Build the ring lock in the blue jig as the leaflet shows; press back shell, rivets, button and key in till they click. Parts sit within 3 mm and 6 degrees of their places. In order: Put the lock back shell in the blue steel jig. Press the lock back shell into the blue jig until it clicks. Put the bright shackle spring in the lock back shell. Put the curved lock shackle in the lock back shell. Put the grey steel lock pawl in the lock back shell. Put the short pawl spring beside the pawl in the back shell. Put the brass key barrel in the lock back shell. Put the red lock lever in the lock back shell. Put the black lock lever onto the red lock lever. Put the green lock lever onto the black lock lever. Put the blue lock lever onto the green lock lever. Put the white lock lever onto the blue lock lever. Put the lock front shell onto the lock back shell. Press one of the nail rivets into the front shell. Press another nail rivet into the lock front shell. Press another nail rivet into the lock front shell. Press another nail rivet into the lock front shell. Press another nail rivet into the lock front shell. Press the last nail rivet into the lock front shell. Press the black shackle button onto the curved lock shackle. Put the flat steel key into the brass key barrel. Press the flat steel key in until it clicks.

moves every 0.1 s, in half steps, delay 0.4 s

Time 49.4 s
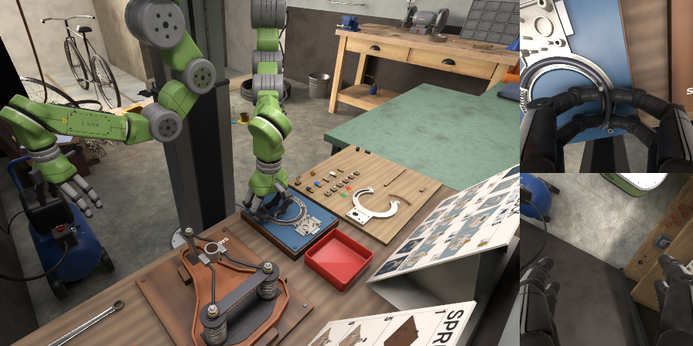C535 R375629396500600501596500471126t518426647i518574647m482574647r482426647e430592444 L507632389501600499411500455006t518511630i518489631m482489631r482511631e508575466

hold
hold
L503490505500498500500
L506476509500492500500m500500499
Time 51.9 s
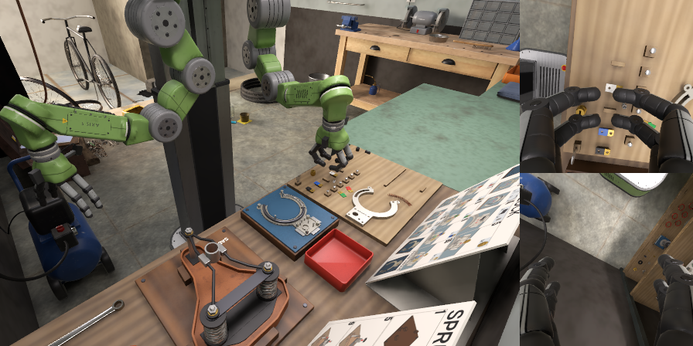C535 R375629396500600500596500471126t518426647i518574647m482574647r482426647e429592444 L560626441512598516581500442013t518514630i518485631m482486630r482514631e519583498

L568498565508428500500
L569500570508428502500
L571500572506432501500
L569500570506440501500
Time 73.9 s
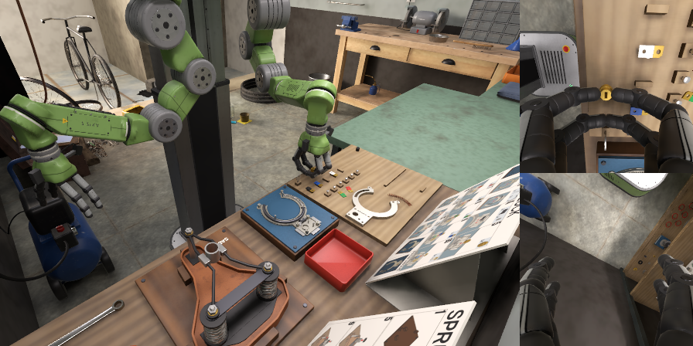C535 R375629396500600500596500471126t518426647i518574647m482574647r482426647e429592444 L542632438500600500568500426011t518512631i518486631m482494631r482506631e513579508

L475490397
L474490399
L474488399
L476488399
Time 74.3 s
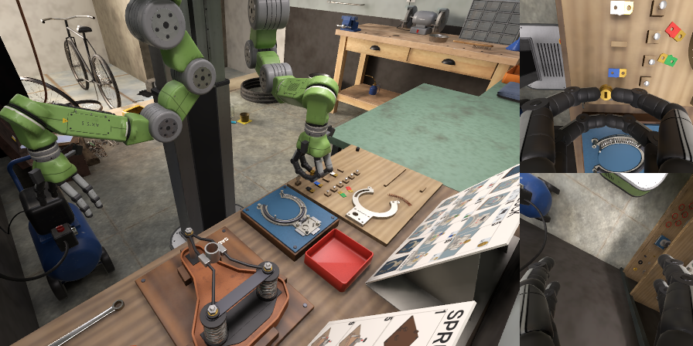C535 R375629396500600500596500471126t518426647i518574647m482574647r482426647e429592444 L539626421500600501568501426010t518512631i518485631m482494631r482506631e516575496

L476488401
L477492407
L480496418496502499500
L485504436
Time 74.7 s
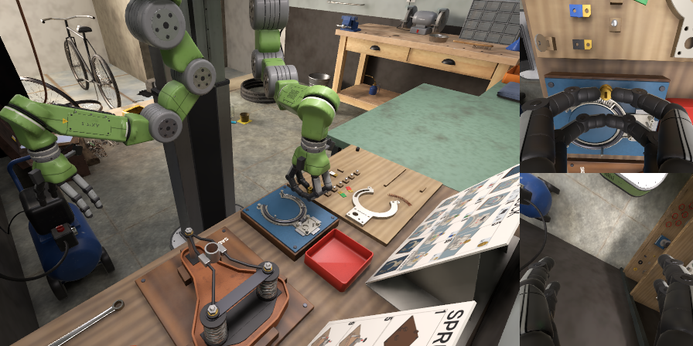C535 R375629396500600500596500471126t518426647i518574647m482574647r482426647e429592444 L533624398500600502568501426010t518512631i518486631m482494631r482506631e518571475

L490514459496500501500
L494518478
hold
hold
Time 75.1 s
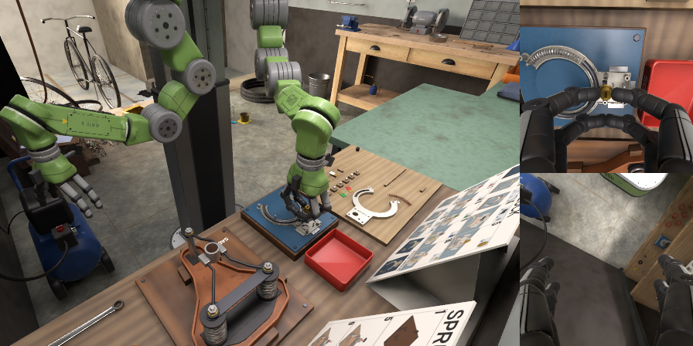C535 R375629396500600500596500471126t518426647i518574647m482574647r482426647e429592444 L528623379500600502567501426010t518512631i518486631m482494631r482506631e518564456

hold
L504502503498502500500
L504506501
L502508502
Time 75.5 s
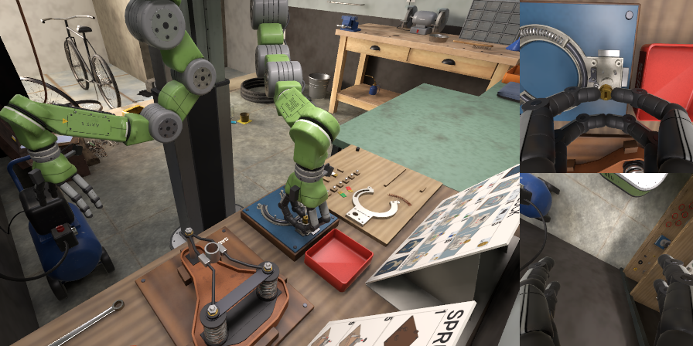C535 R375629396500600500596500471126t518426647i518574647m482574647r482426647e429592444 L527626374500600501567501426010t518512631i518486631m482494631r482506631e517562450

L502506502
L500506502
L500506502
L499508504
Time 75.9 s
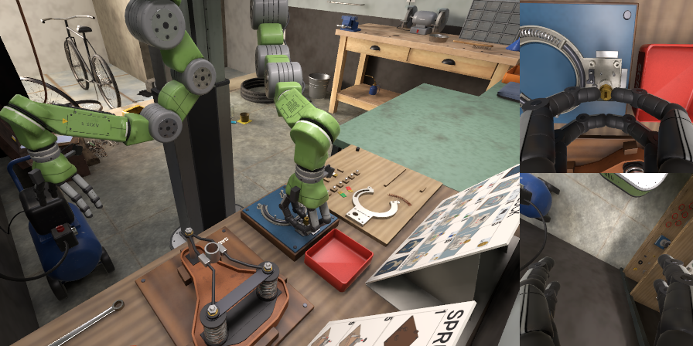C535 R375629396500600501596500471126t518426647i518574647m482574647r482426647e429592444 L528627374500600500566500425010t518512631i518486631m482494631r482506631e518563451

L499508504
L499506504
L502504502
L502502502
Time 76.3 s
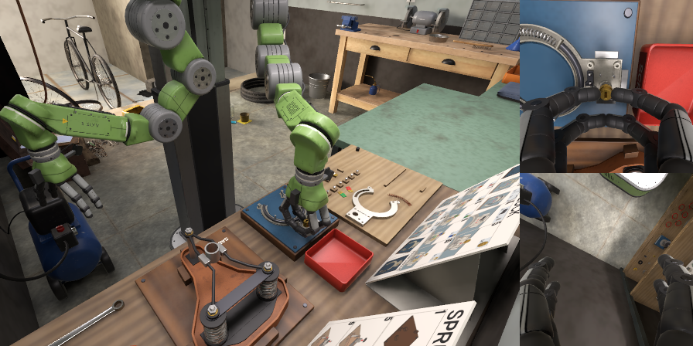C535 R375629396500600501596500471126t518426647i518574647m482574647r482426647e429592444 L528628374500600500566500425010t518512631i518486631m482494631r482506631e518563450

hold
hold
Lt500498499i500504498m500504498r500497498
Lt500500499i500501500m500501500r500499500
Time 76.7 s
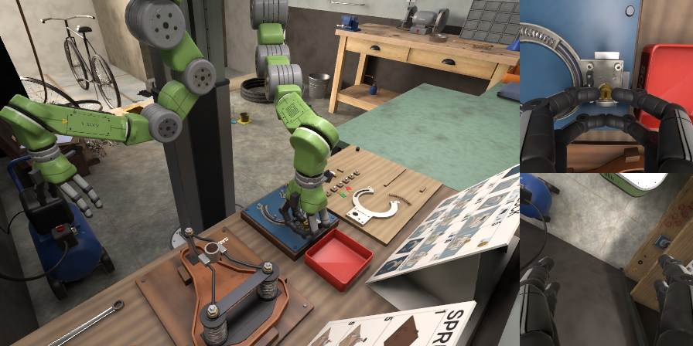C535 R375629396500600501596500471126t518426647i518574647m482574647r482426647e429592444 L528630374500600500566500425010t518512631i518485631m482494631r482506631e518564450

Lt500501500i500499500m500499500r500501500
Lt500502500i500498500m500498500r500501500
Lt500503500i500497500m500498499r500502499
Lt500503500i500497500m500497500r500503500
Lt500505500i500494500m500490500r500510500
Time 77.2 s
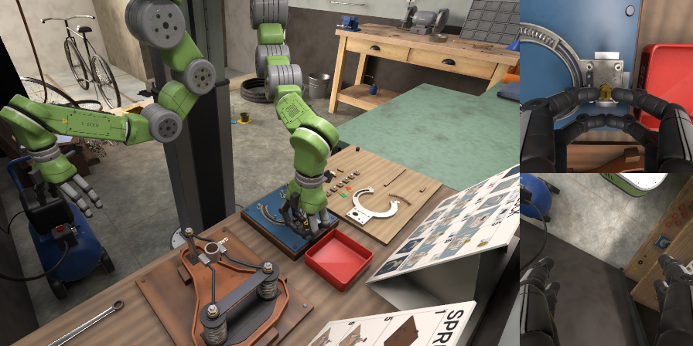C535 R375629396500600501596500471126t518426647i518574647m482574647r482426647e429592444 L528630374500600500566500425011t518512631i518485631m482494631r482506631e518564450

Lt500502500i500497500m500491500
Li500499500
Li500503500
L501492504
